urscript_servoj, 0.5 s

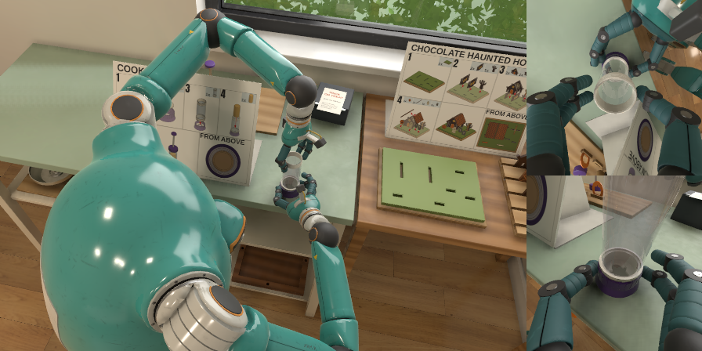R joints 49 33 -57 104 -101 27 -132, 402 128 27, 12 94 -33, 98 -7 16, 57, tips 0 -27 147, 12 54 146, -12 40 147. L joints 100 62 -78 115 -82 84 -84, 413 136 128, 1 -1 -100, -93 -36 0, 54, tips 0 36 145, 12 -35 147, -12 -35 146. Torso joints 468. Base. Camera 6 -465 954, 29 55 -78, 90 -44 3
servoj([0.8605, 0.5810, -0.9864, 1.8193, -1.7634, 0.4728, -2.3080]) # right
rq_move(139) # right
set_thumb([0.000, -0.027, 0.147]) # right
set_index([0.012, 0.054, 0.146]) # right
set_middle([-0.012, 0.040, 0.147]) # right
servoj([1.7534, 1.0763, -1.3613, 2.0141, -1.4271, 1.4620, -1.4597]) # left
rq_move(146) # left
set_thumb([0.000, 0.036, 0.145]) # left
set_index([0.012, -0.035, 0.147]) # left
set_middle([-0.012, -0.035, 0.146]) # left
set_torso([0.468])
set_base([0.000, 0.000, 0.0000])

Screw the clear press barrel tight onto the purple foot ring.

rq_move(170) # right
set_thumb([0.000, -0.012, 0.143]) # right
set_middle([-0.012, 0.016, 0.143]) # right
servoj([1.7578, 1.0760, -1.3655, 2.0152, -1.4255, 1.4608, -1.1767]) # left
rq_move(144) # left
set_base([0.000, 0.000, 0.0001])
